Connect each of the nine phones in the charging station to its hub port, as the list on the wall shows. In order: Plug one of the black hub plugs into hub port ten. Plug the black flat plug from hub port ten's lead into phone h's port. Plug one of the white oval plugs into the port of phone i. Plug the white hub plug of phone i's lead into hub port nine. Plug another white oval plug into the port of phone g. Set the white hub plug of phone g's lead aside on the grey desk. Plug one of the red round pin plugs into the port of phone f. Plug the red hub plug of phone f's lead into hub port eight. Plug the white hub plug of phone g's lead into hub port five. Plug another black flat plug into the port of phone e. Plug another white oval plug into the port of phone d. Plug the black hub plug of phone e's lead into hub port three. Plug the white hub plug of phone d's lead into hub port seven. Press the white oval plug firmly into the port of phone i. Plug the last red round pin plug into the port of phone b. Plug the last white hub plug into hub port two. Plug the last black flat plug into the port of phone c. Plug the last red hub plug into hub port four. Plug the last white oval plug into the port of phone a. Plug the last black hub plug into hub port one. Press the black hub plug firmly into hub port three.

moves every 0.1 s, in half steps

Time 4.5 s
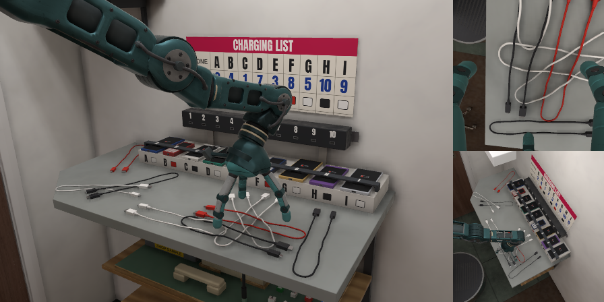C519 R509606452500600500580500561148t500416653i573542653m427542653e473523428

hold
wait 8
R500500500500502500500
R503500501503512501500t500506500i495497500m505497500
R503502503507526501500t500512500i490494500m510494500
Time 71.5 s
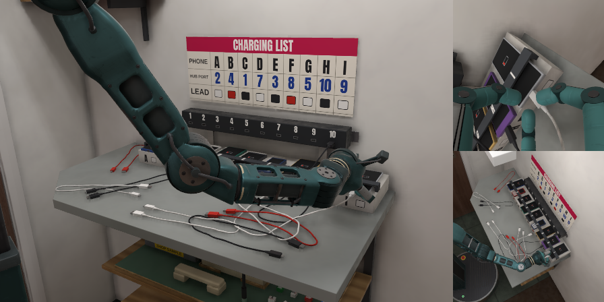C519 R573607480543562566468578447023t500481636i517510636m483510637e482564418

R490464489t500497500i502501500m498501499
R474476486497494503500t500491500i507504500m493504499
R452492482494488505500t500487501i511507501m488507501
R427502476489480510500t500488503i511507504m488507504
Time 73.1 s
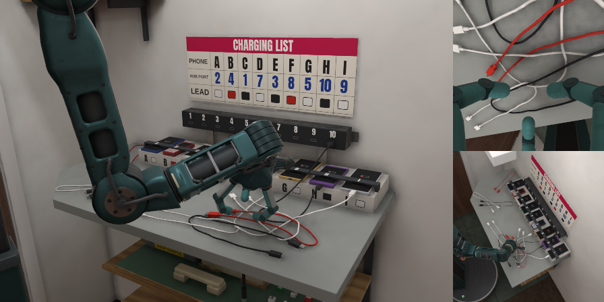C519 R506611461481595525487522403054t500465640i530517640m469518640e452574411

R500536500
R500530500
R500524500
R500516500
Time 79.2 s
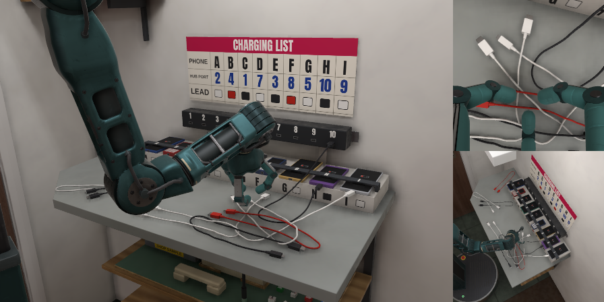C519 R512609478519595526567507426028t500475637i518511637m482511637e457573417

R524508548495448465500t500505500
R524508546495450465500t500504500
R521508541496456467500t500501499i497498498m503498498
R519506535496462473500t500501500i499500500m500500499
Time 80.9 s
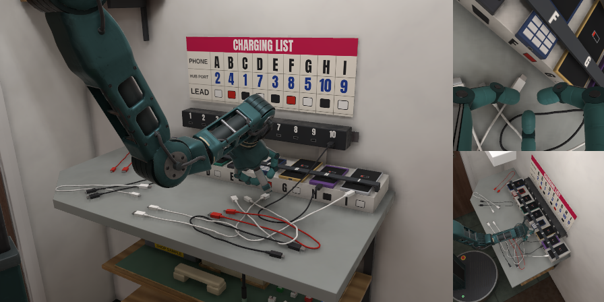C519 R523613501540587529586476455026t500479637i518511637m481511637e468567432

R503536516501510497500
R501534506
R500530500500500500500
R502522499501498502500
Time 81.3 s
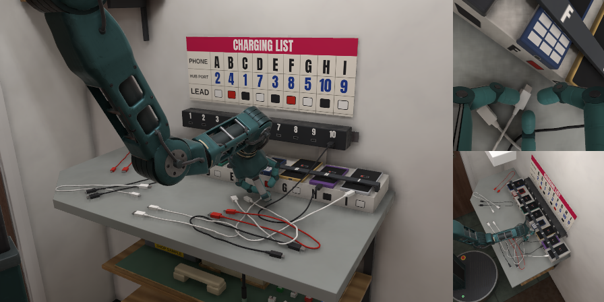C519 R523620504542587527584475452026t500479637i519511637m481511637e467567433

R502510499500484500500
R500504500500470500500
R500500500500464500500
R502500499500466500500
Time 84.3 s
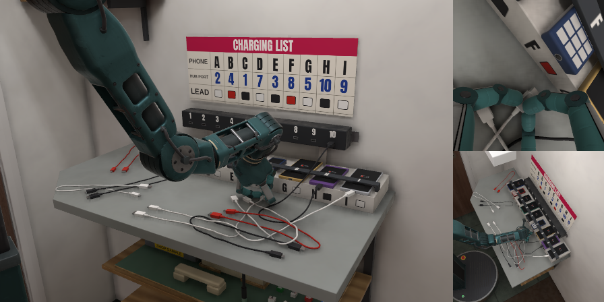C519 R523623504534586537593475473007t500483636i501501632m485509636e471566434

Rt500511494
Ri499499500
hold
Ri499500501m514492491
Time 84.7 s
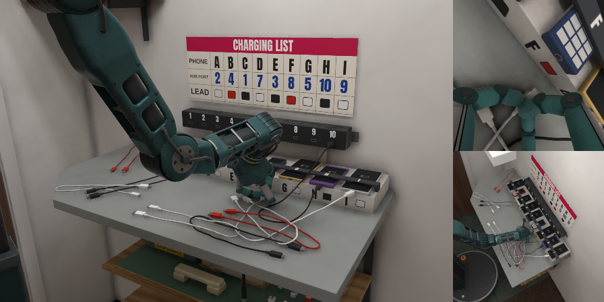C519 R523623504534586537593475474009t500483637i496498628m485509637e471566434

hold
hold
R500498500t500513492i497498498m517490488
R500490500t500515491i496498496m518489486
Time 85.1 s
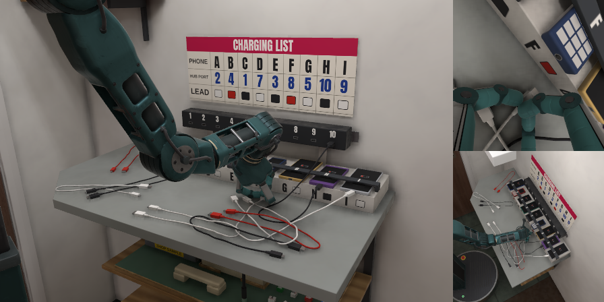C519 R523622504534587537593475474010t500483637i495497629m485509637e471566434

R502474499502500499500t500514492i498499498m517490488
R504456498504498498500t500511494i503501503m513492492
R511436495504496500500t500509495i505503506m511493493
R522418494504496500500
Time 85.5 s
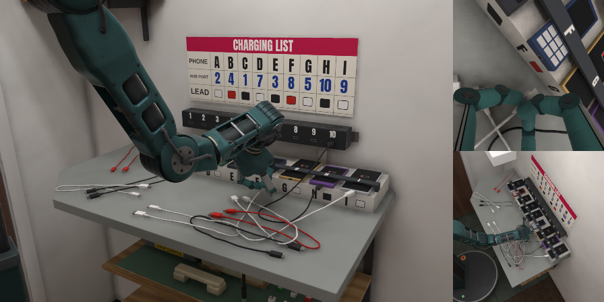C519 R524613503533586539593475474010t500484638i495497629m484509638e472566433

R535410499505496497500t500509494i502501502m512493492
R546410503505494497500t500510492i499499498m514492490
R555416514505494496500t500512492i497498497m516491489
R565428525505496496500t500509494i501500500m512493492
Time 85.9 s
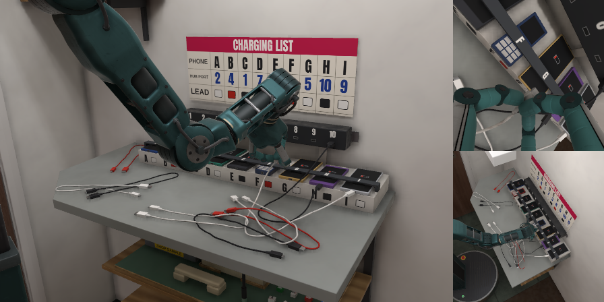C519 R533594504534583544594474477009t500484638i496498630m484509638e480561437

R573444539506496495500
R577460548506494495500
R569480550506496495500i500500501
R554496546506498495500t500510493i498499499m514492490
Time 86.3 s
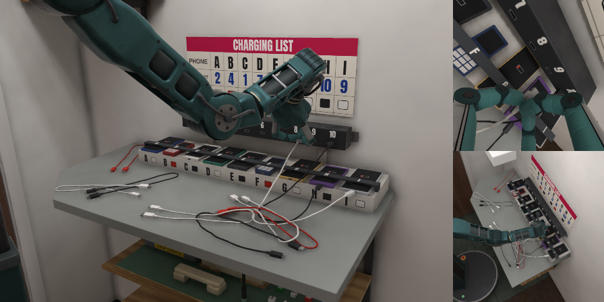C519 R548585513535580548594472479008t500484638i497498631m484509638e493548444

R535504537505498497500t500512491i497498497m516491488
R520506528504500498500t500513491i496498496m517490487
R510514517t500514490i496497496m519489486
R503520507t500511493i501500501m515492490
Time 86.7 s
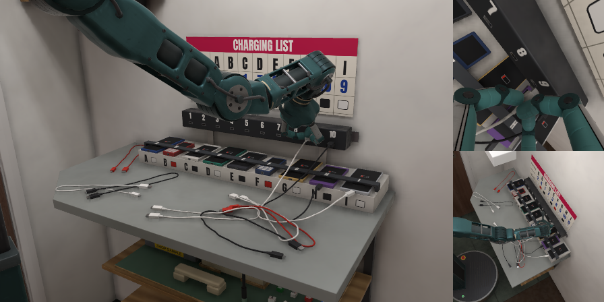C519 R555587520536578551593471479011t500484638i493496628m484509638e497541448

R500524500t500508494i504503504m512493492
R499524498
R498516496
hold
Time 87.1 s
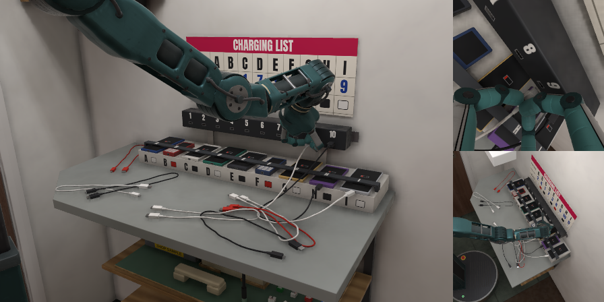C519 R555591520536578551593471479008t500484638i497498631m484509639e497542448

hold
hold
hold
hold
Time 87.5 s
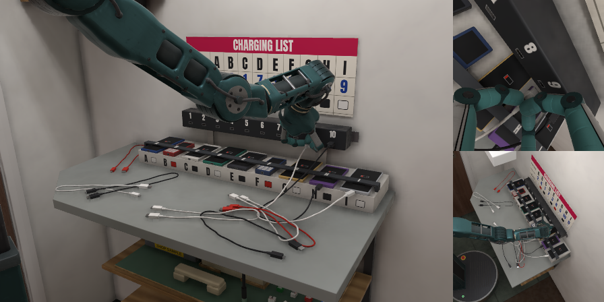C519 R555591520536578551593471479008t500484638i497498631m484509639e497542448

hold
hold
hold
R503498507499496498500
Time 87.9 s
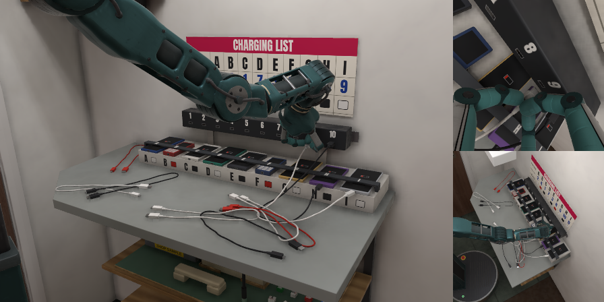C519 R555591520536578551593471479008t500484638i497498631m484509639e497542448

R505498511498492496500t500509494i499500500
R505498511i499500499
R504500509
R503498505m513493491
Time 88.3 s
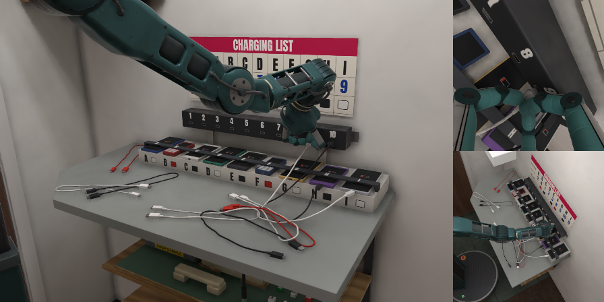C519 R556591522535578552594470482008t500484638i497498631m484509639e499538450

R501496502
R500498500
R501502502
hold
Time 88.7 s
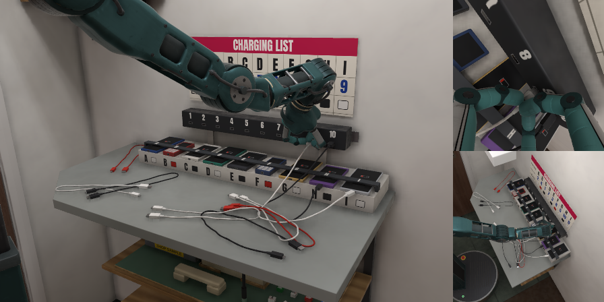C519 R556591523535578552594470482008t500484638i497498630m484509639e499538450

R503500505
R503498505
R504496505501500497500t500510493m513492490
R504496505511500490500t500511492i498499498m515491489
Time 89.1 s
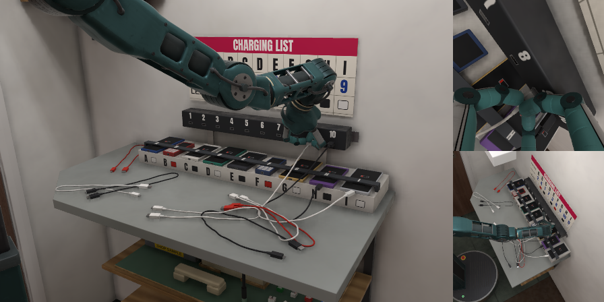C519 R556591523536578552593469482008t500484638i497498630m485509639e500537451

R502496504526500484500t500512491i496498497m517490487
R502494504533500480500t500514490i495497495m519489485
R502492504531500481500t500515489i495497496m520488484
R503494503520500486500t500516488i495497496m522487482
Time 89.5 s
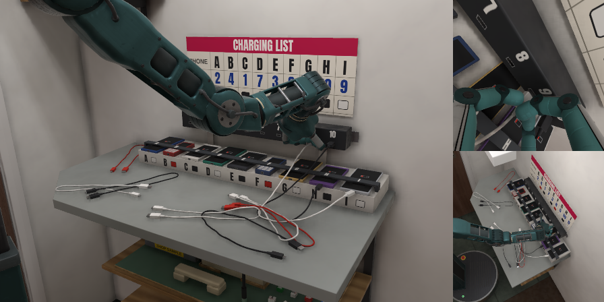C519 R556590523544561565589462475012t500484638i492496626m484509638e493549444

Ri497498498
Ri499499499
hold
hold
R505498506t500517487m523487481
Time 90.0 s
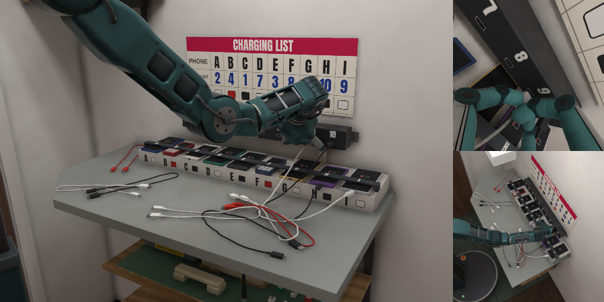C519 R556590523545558567588461474014t500484638i490494624m485509638e492550442

R507498510t500518486i499499498m523486479
R508496512
R511496515i499499499
R512496516
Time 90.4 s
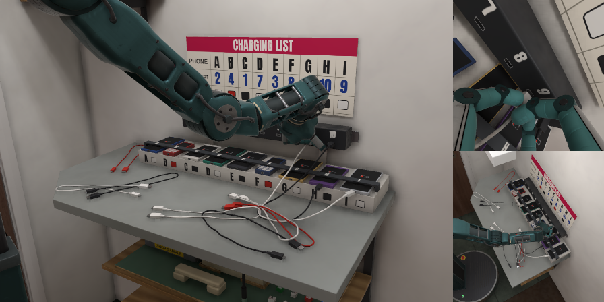C519 R557590524545559567589461474015t500484638i489493623m484509638e492549443

R512496516
R513496518
R514498520
hold
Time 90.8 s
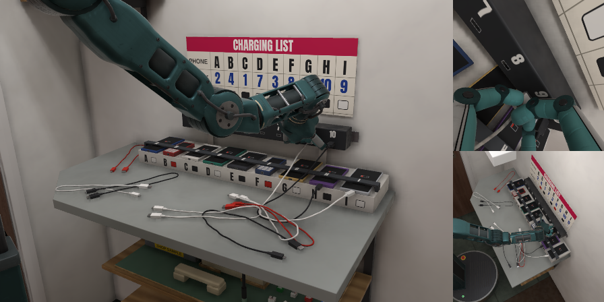C519 R557589525545559567589461474015t500484638i488493623m484509638e493548444

Rt500519486i499499500m524486480
hold
hold
hold
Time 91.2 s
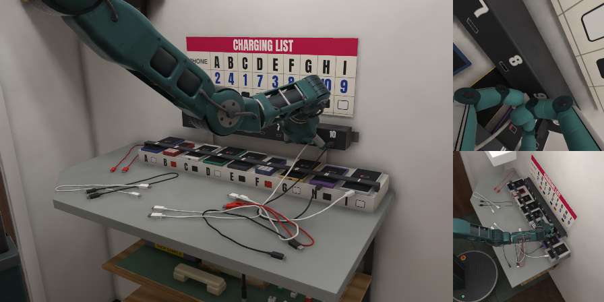C519 R558589525545559567589461474015t500484638i488493623m484509638e494548444

R505498506503500497500t500517487i502501502m523487482
R502500504505500496500t500509493i512507508m514492490
R501500502505500497500t500500496i523513511m503498496
R501500502505500497500t500497498i525514510m499501498
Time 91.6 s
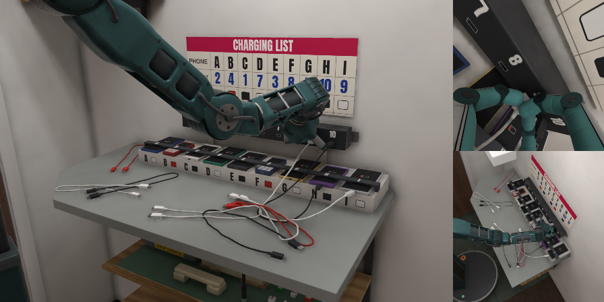C519 R558589525546556569588460473007t500483637i500500630m485509638e493549443

R500500500t500496498i522512508
R497496497503500497500i519511508m498501499
R496496495i518510508
R493504490t500500501i507504503
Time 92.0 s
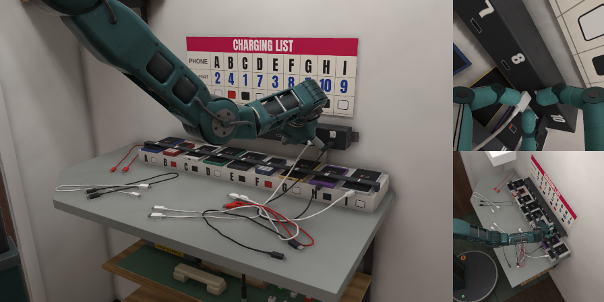C519 R557589524547554570587459473024t500480636i519511637m483510636e491551442

R492502488t500501500
R491500486i499499500
Ri497498499
hold
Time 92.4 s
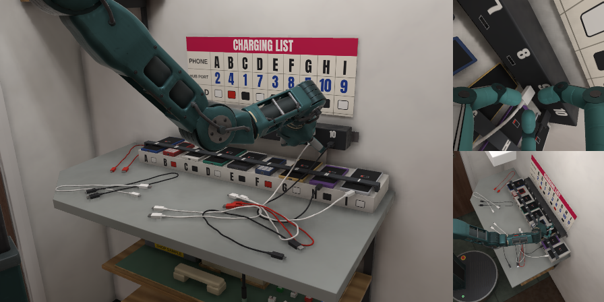C519 R555589522547554570587459473024t500481636i519511637m483510636e489554440

Ri497498499
hold
R500498500
R498492496
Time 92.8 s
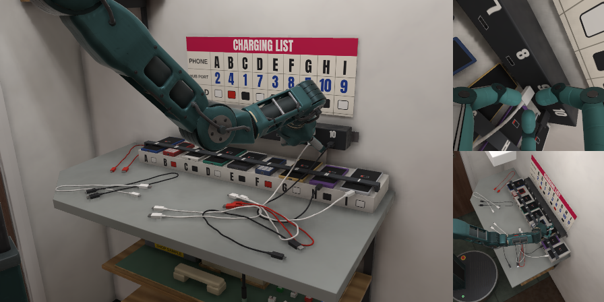C519 R555589522547554570587459473022t500481636i517510636m483510636e489554440

R496484491
R492474488
R489466485501502502500t500497500i503502500m498501500
R482476484495506509500t500491500i508505500m493504500
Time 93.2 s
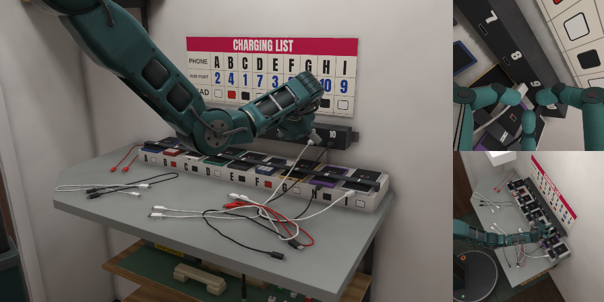C519 R554584520547554569587460472023t500480636i517510636m483510636e488555438

R470488483486508517500t500486502i512507502m488507502
R452498478478516528500t500485507i515509510m485509510
R437504469472522535500t500483516i512507514m484509516
R424512465468526541500t500487514i508505511m488507513
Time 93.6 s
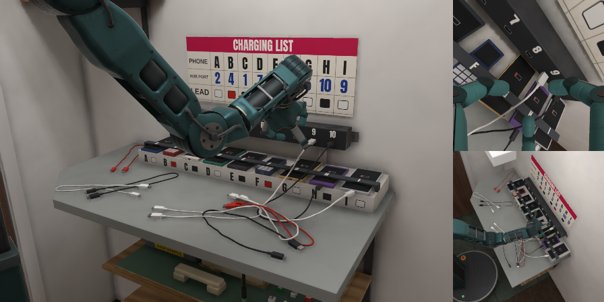C519 R542584513541575552590475465064t500460648i534520648m464521648e485557439

R421520462467530544500i507504507
R417528459467532544500
R419536458467532544500t500499500
R420542460466532545500
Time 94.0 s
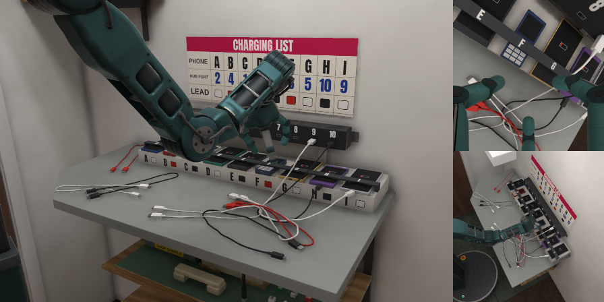C519 R524591503522595523585493448074t500455653i539523652m460523652e480559440

R421546464466532545500
R425550466466530545500
R432552468465528543500
R445552472465522538500
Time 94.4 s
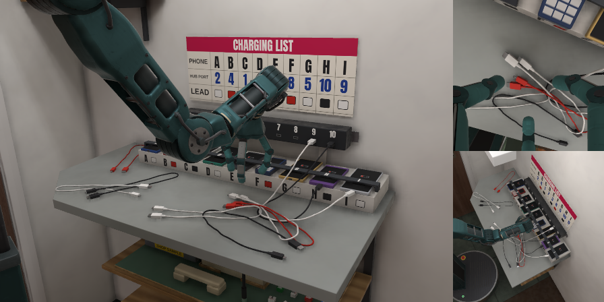C519 R507602495492600495572502431074t500455653i539523652m460523652e478560441

R461550478470516531500
R478544486478512523500
R490538493484508514500
R497534497
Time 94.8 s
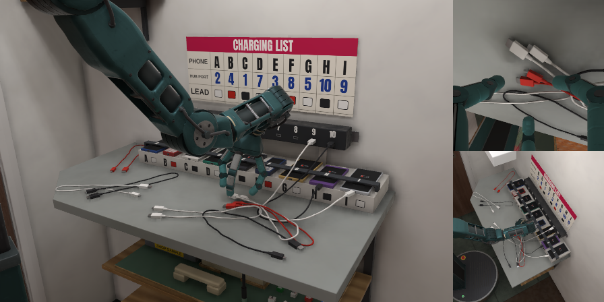C519 R503610492477595481567502425074t500455653i539523652m460523652e480557444

R499534498
R500530500
R501524502
R501516502
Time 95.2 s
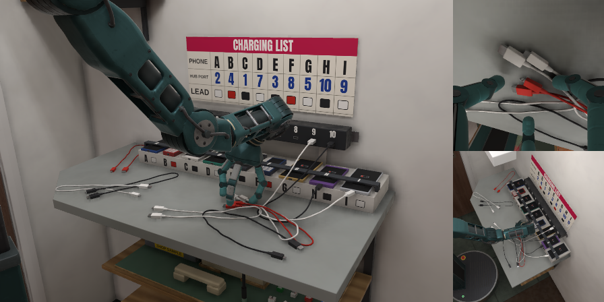C519 R502617492476595481566501425074t500455653i539523652m460523652e480557444

R501510502
R503508507
R505506515501500502500
R507504521
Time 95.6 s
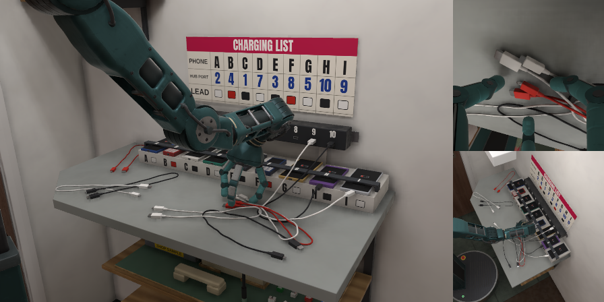C519 R503618494476595481566502425072t500455653i536521651m460523652e481556446

R508504523i504502502
R508504523i506503502
R507502521i507504502
R509504520i508505502
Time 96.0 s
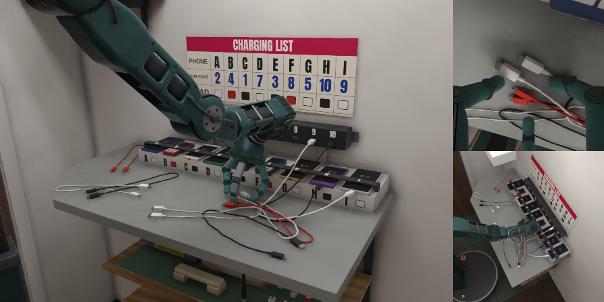C519 R505618498476595481566502425071t500455653i535520652m460523652e484551450

R509504520i509505502
R506504513i510506502
R503504505
Ri511506502
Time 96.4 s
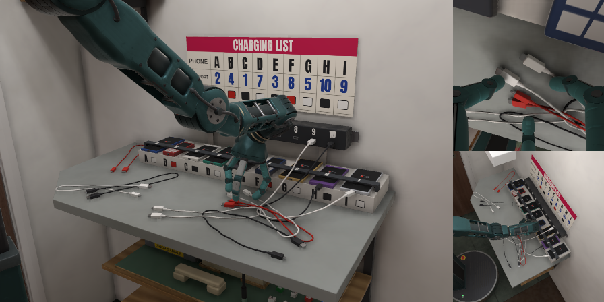C519 R506617500476595481566502425072t500455653i536521652m460523652e486548452

hold
Ri512507501
Ri512507501
R503504501i513507501
R508504498502500504500
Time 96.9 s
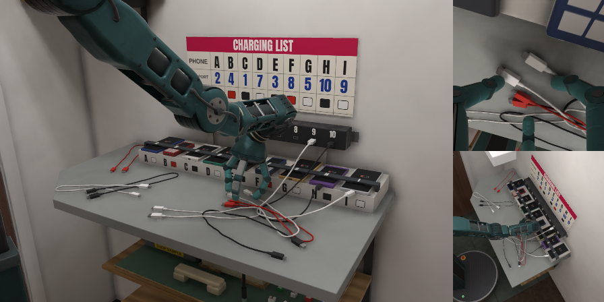C519 R506617500476595481566502425073t500455653i538522652m460523652e486548452

R515502495503500507500i512507501
R523502492504500509500i512507501
R524502491504500509500
R524504491
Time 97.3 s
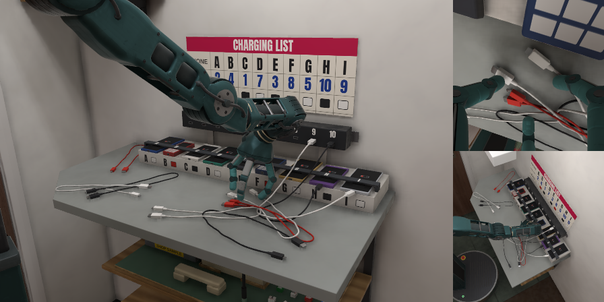C519 R510617499472595485566508425075t500455653i540523653m460523652e491544453

R520506491
R514506491499500503500
R508506494
Ri510506501
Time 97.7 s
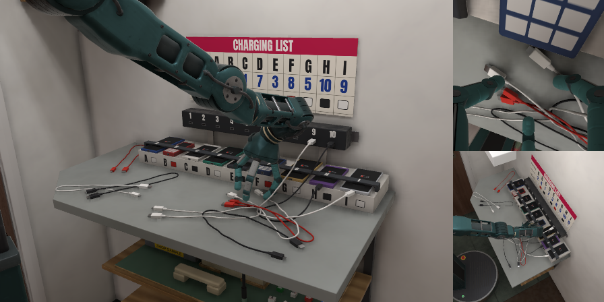C519 R512617499471594485566509426075t500455653i540523652m460523652e496538454

hold
Ri510506501
hold
hold
R498506492
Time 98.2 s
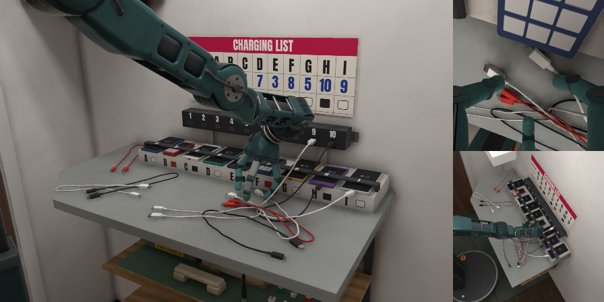C519 R513617499471594485566509426075t500455653i540523652m460523652e496538454

R496504486
R493498485i509505501
R494490487
R495474489i504503500
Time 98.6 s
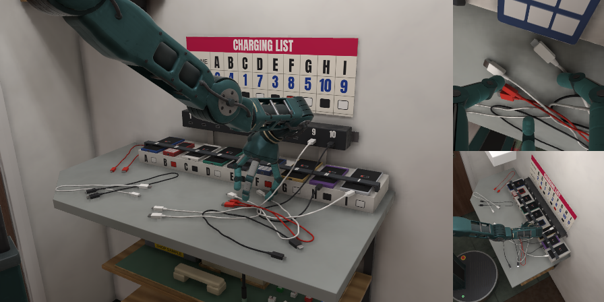C519 R512616496471594485566509426080t500455653i547527653m460523652e492544451

R494460492i498499500
R494454492i493496499
R494458492500502500500t500503497i500500499m504498496
R499476494507506501500t500508491i497498499m509495489
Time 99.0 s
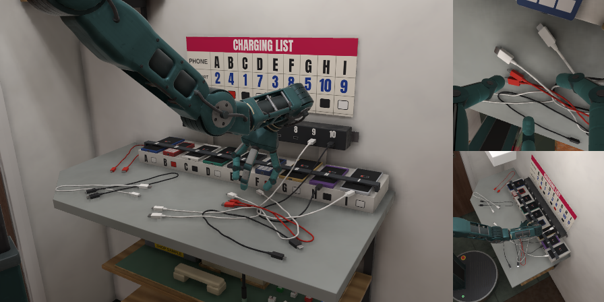C519 R511606495471595485566509425077t500455652i544525653m461522651e489549448

R505498497516512501500t500511487i494496498m511493485
R511510499527520501500t500511487i490494494m510494488
R512514497535526499500t500510492i490494491m509495494
R512514497540530497500i490494486m509495498
